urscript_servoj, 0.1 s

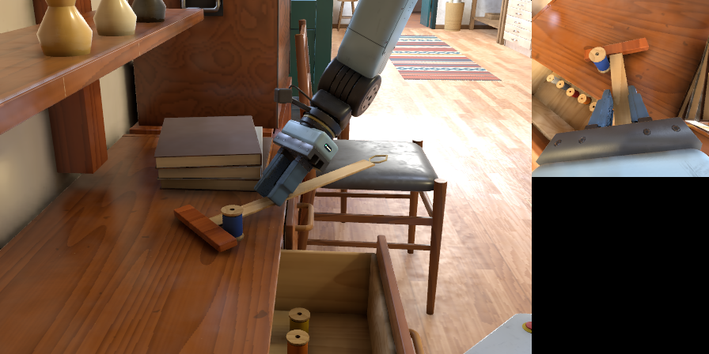R joints -84 51 -27 120 141 44 33, 429 634 40, 8 71 -70, 99 -11 1, 29. Camera -221 1196 399, 71 -60 -36, -65 -76 0
servoj([-1.4707, 0.8915, -0.4666, 2.0879, 2.4619, 0.7727, 0.5842])
rq_move(176)

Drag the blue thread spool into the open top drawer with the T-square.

servoj([-1.4750, 0.8796, -0.4811, 2.1629, 2.4815, 0.8259, 0.5421])
rq_move(255)
